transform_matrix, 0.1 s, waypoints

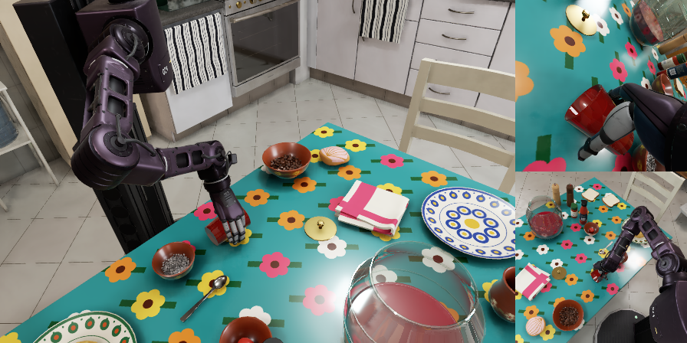R 281 -314 28, -27 12 -96, 66 -70 -27, 81, tips 13 -10 103, 18 89 104, 3 90 105, -11 90 102, -24 88 86. Camera 417 -933 693, -6 78 -62, 100 2 -8
matrix: 0.700 0.663 -0.266 0.281 0.706 -0.698 0.119 -0.314 -0.107 -0.271 -0.957 0.028; gripper: 0.081; thumb: 0.013 -0.010 0.103; index: 0.018 0.089 0.104; middle: 0.003 0.090 0.105; ring: -0.011 0.090 0.102; little: -0.024 0.088 0.086

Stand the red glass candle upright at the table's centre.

matrix: 0.700 0.663 -0.265 0.281 0.706 -0.698 0.120 -0.314 -0.106 -0.271 -0.957 0.028; gripper: 0.074; thumb: 0.013 0.001 0.104; index: 0.018 0.078 0.105; middle: 0.003 0.078 0.105; ring: -0.011 0.078 0.102; little: -0.024 0.079 0.090
